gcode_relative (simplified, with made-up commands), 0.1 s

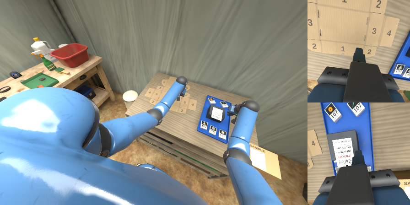R 750 -261 938, 41 3 -91, 7 -100 0, 0. L 720 145 936, 26 2 -97, 8 -100 0, 0. Base. Head 30 51. Camera 95 35 1607, 54 31 -78, 49 -87 0

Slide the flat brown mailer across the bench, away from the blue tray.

T1 G91 G1 X0.0 Y0.0 Z0.0 A0.0 B0.0 C0.0 S0.3
M100 (base) 13.3 22.4 0.3
